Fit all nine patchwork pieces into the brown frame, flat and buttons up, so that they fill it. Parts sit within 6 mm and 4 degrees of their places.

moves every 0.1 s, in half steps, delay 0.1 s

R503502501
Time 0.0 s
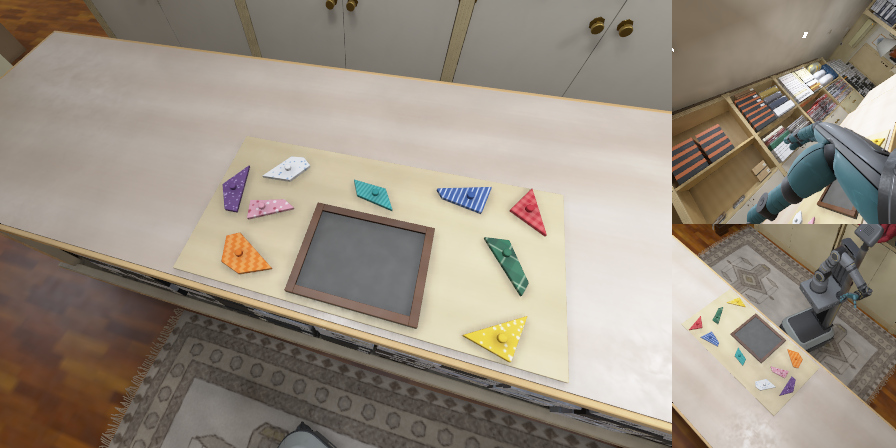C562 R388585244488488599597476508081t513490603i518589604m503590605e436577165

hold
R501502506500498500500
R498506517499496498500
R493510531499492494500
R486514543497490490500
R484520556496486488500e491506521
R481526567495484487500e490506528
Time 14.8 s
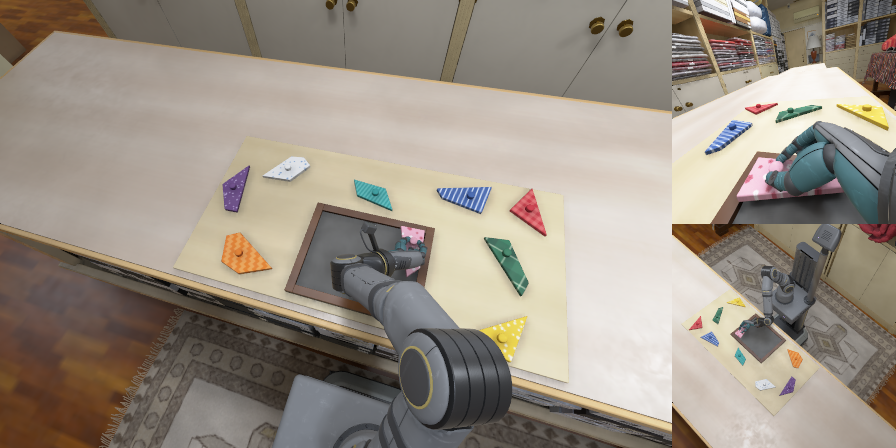C562 R534670326527559576593506463006t514526605i513553606m506537555e524589251

R500516500
R502516500
R504514501
R507510503
R505508503
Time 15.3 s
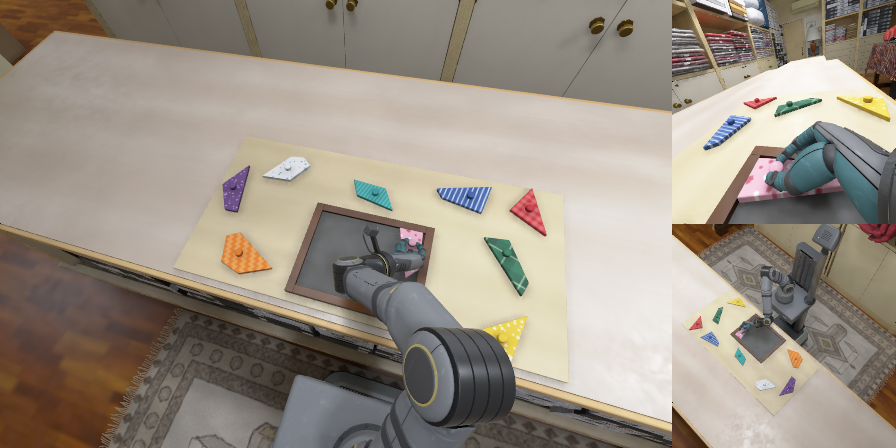C562 R534673326525559577593508463007t514526605i513552605m506537556e524590252

R505508503
R502508502t501507498
R504510501t502508498i500494498
Rt502510497m500500499
R502504502t502511497i501493498
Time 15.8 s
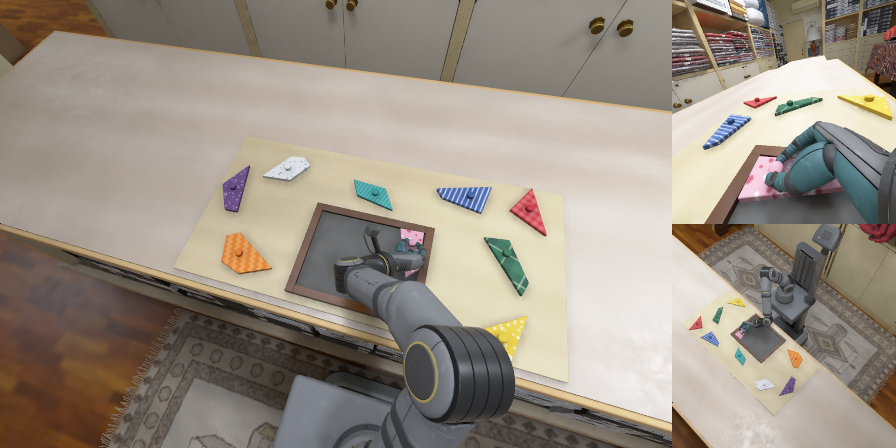C562 R534673327525558577593508463007t514525605i513551605m506537555e525590252

Rt502513497i501493498m500500498
hold
Ri501492498
Rt502511497m500501499
hold
Ri501491497
Rt501513496
R502510502498502500500
Rt502513496
R502510502
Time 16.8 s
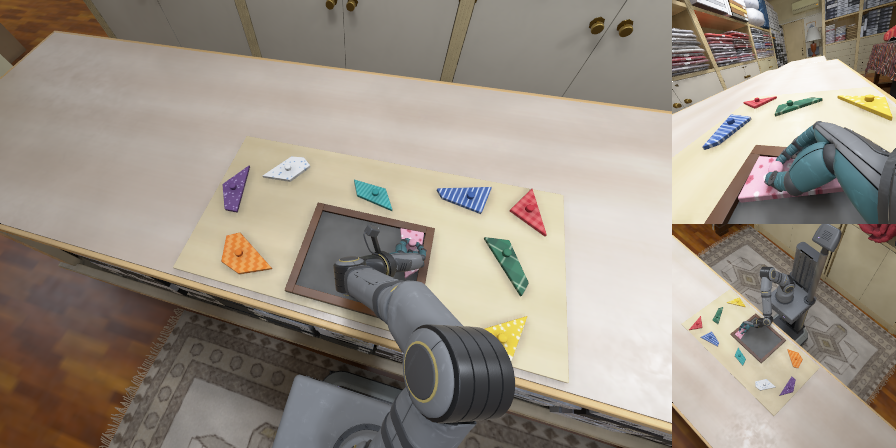C562 R534673327526559577592508463007t514525605i513551605m506538553e525591253

R502502502500500500500
hold
hold
R502504502500500502500
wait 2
Rt501508498i501495498
R502502502t500501500i500499500
Rt500499500i500501500
Rt500499500i500501500
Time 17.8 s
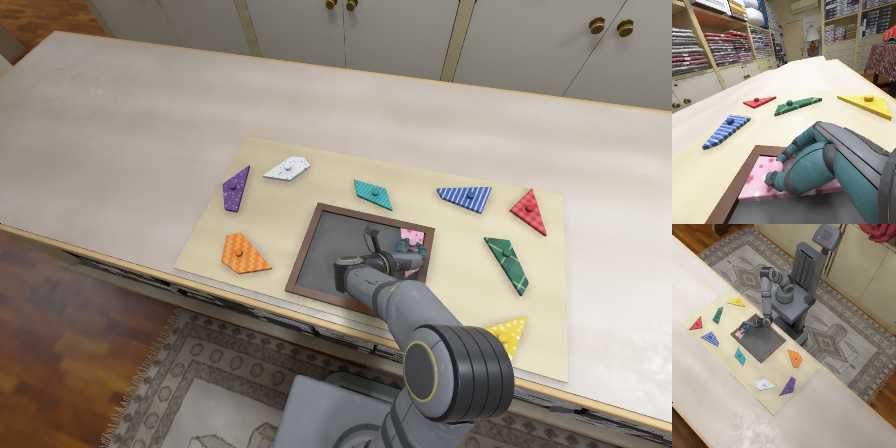C562 R534673327526559577592508463008t514524605i513552605m506538553e524590252

Rt501498500i500502500
R502498500t501498500i500503500
R500482498t500493499i500508500m500499502
R501466496t499489499i499513500m500499503
R514460498500496500500i500511500m500500505
R533464501500490498500m500500505
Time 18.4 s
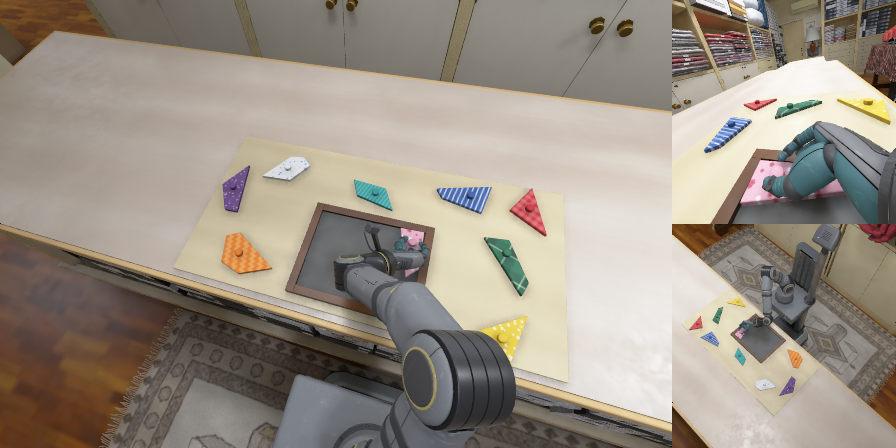C562 R535669326526559577592508463022t513516604i513563605m506537555e523587248

R564478506502482498500i500502500m500500505
R591494511502476498500m500499504
R612504516502470498500m500499503
R623508518501468496500
R629508517501466496500e552512471
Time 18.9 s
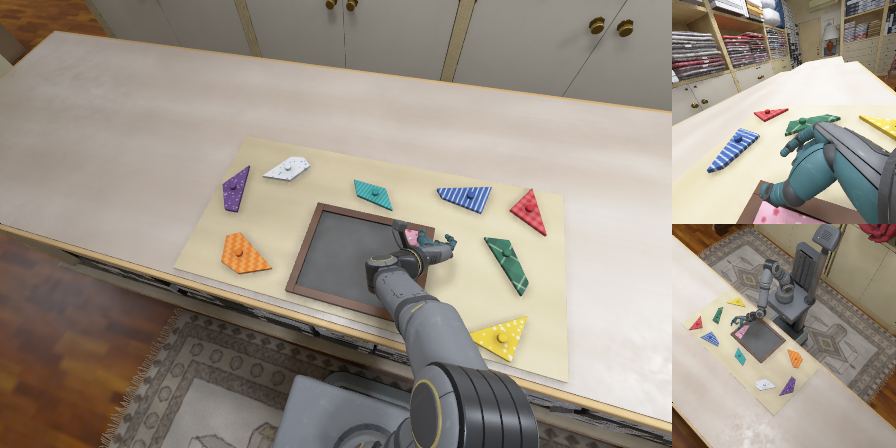C562 R552665329513558581598507479027t513512604i513566605m506536562e526584240

R629508517501466496500e564522471
R631508517502466498500
R629508519504464497500
R629508519504464497500t500501500
R629510519503466495500
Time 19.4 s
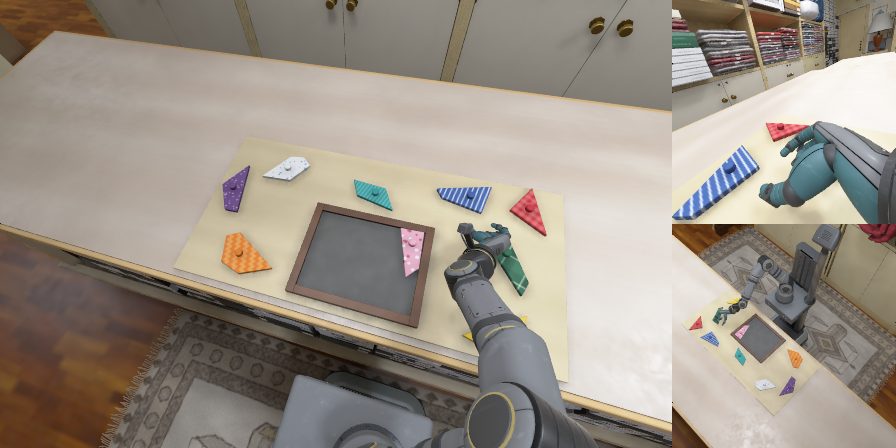C562 R580666334492556582600504507027t513511604i513566605m506536562e543592234

R629508519503466495500
R627508520504466497500
R618506515504470497500
R601506512504476497500
R574506508504484499500
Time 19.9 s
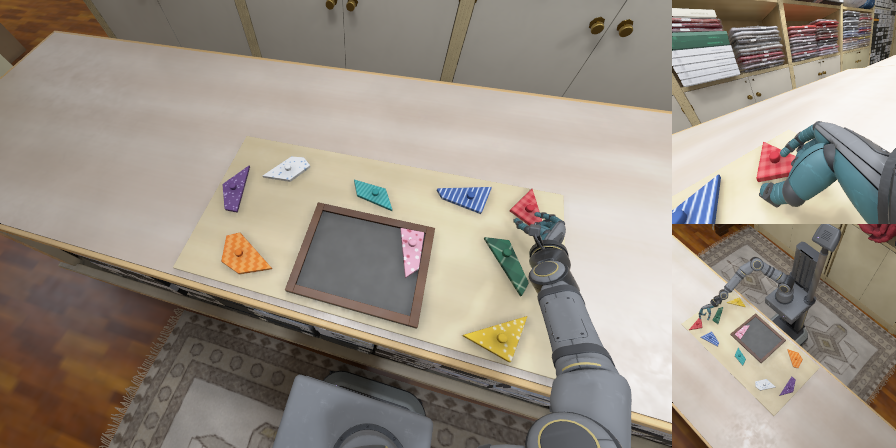C562 R607667338472555578595502532027t513512604i513566605m506536562e562616228

R548506506504490499500
R523504504
R509502503502498500500
hold
hold
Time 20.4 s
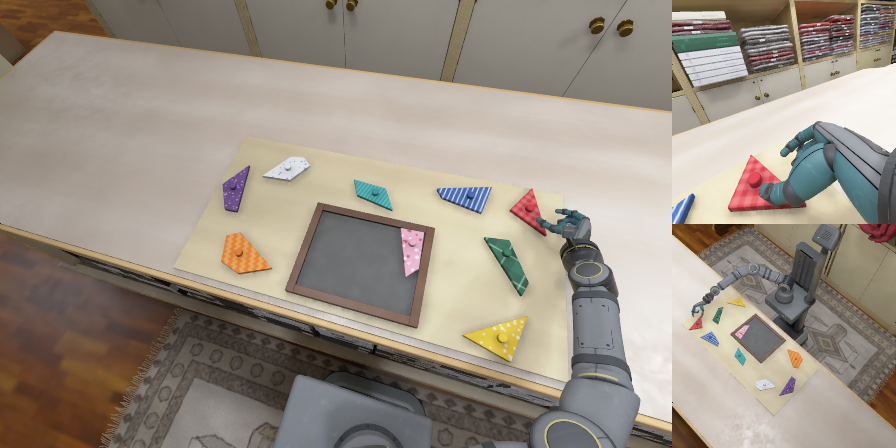C562 R615668339467554577592501539027t513512604i513566605m506536562e564625229

hold
hold
hold
R498504502
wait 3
R492512515t500503500i500497500
R485520533t500505500i500495500
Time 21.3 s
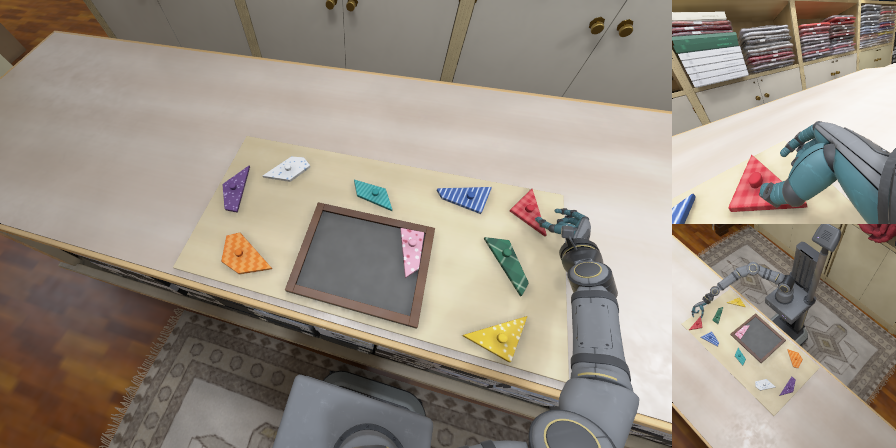C562 R615668340467554578592501539026t513513604i513566605m506536562e564625229

R479530544i500495500
R479534544t500504500i500495500
R483530533t500504500i500495500
R489524522i500495500
Rt500503500i500495500
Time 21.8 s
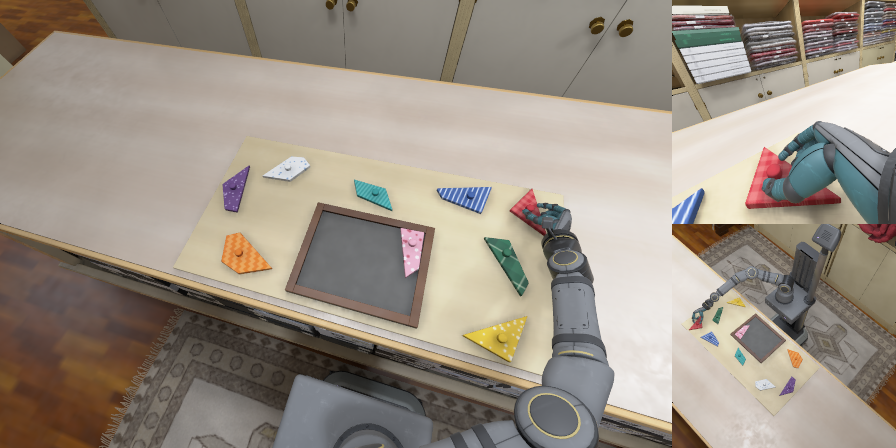C562 R611674348467554577592501539016t513519604i513558605m506536562e563629236

Rt499503500i500495500
Rt499504500i500495500
Rt500504500i501495500
Rt500504500i501495500
Rt500504500i501495500
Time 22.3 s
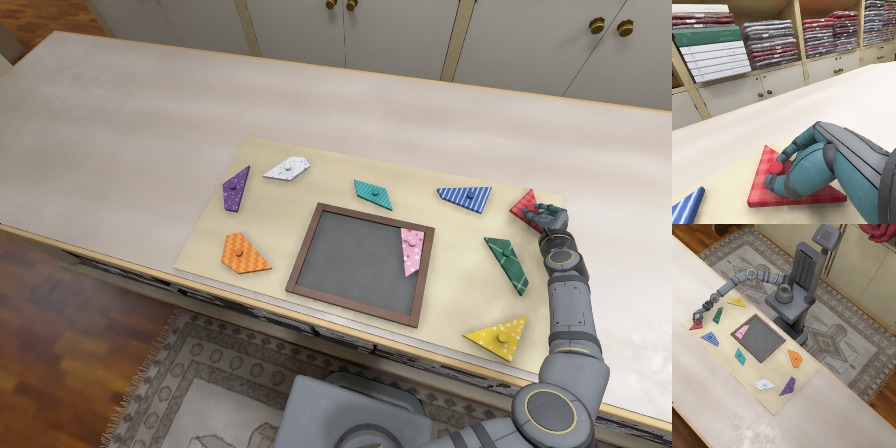C562 R611675348467554577592501539008t513523604i513552606m506536562e563629237

Rt500501500i500498499
Rt500505499i500494498m500500499
Rt501509497i501490496m500500497
R500500500t501511497
R500484500t501511497i502489497m500500497
R498464500m500500497
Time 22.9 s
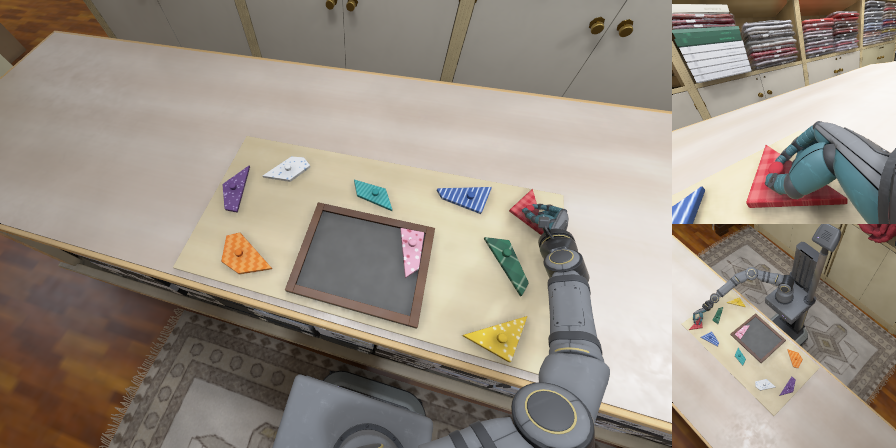C562 R611675348467554577592501539007t513524604i513550605m506536559e563628237

R486446500500502498500
R469440499500506500500m500500497
R439456498500512500500
R413478498500520500500
R388496496500524500500m500500498
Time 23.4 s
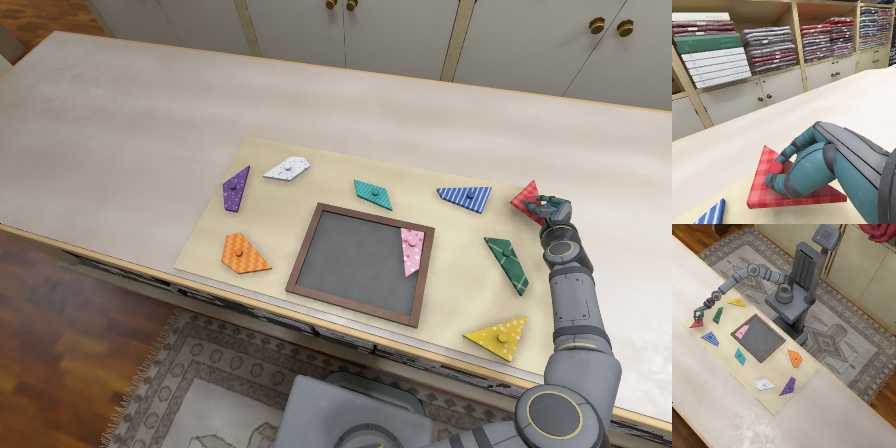C562 R603664348471554579594501534007t513524604i514550606m506537556e557611236

R377502494500528500500
R373502493498530500500
R371502493498530500500m500501499
R371502495498530500500
R369502495500530500500e413462527
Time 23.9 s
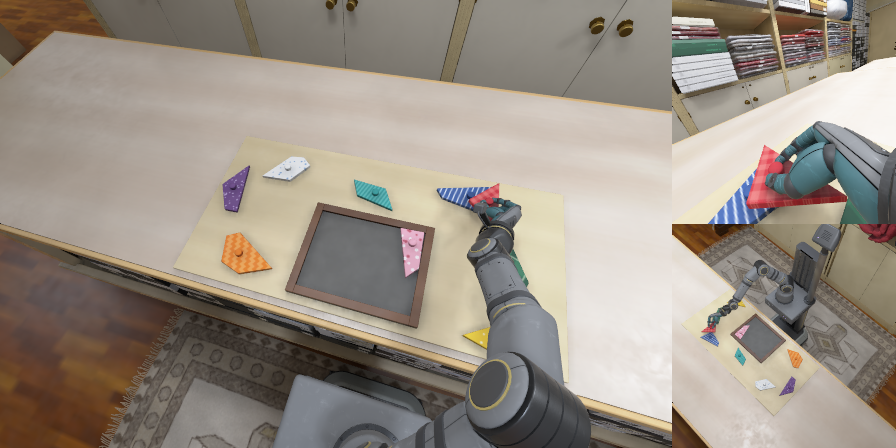C562 R576663347489554583599501512007t513524604i514550606m506537554e534591246

R370504497500530500500
R367506496498530500500
R366506498498530500500
R364504498498528500500
R364506498498528502500
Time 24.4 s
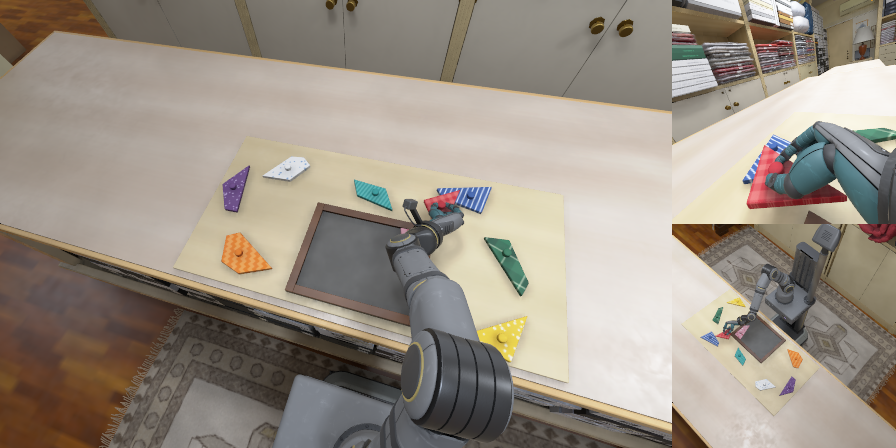C562 R547663346510554584599500488007t513524604i514550606m506538553e519588252

R366506498498528502500
R366506500498530502500
R366504500498530500500
R368504498498530500500
R370504497498528500500
